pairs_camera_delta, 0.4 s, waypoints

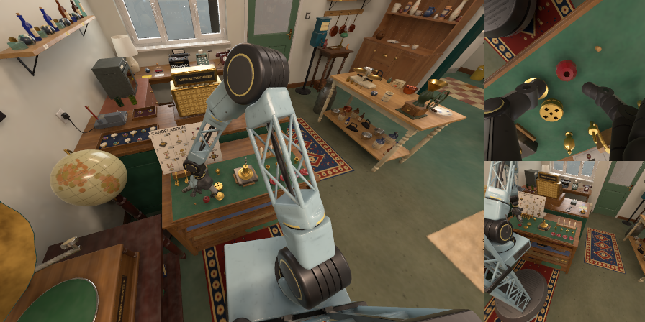R -205 184 921, 1 66 75, -95 -24 22, 54, tips 0 -40 176, 30 123 158, 0 37 178, -30 123 158. Base. Head -8 49. Camera 909, 0 -66 -75

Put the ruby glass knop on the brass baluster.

position x=-6 y=+8 z=+3 rotation rx=+0.1 ry=-0.3 rz=+0.1 grip=+1 thumb thumb_x=+0 thumb_y=+0 thumb_z=+0 index index_x=+0 index_y=+2 index_z=-2 middle middle_x=+0 middle_y=+0 middle_z=+0 ring ring_x=+0 ring_y=+2 ring_z=-2 | base forward=+0 left=+0 turn_left=+0.0 | head pan=-0.1 tilt=+0.0
